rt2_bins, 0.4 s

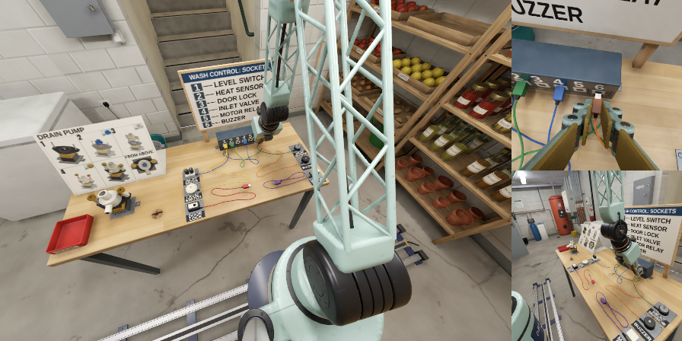R 720 -46 64, 49 0 -87, -1 -100 0, 17. Camera 50 188 745, 56 -18 -81, -30 -95 0

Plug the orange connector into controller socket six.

0 141 128 128 128 128 128 255
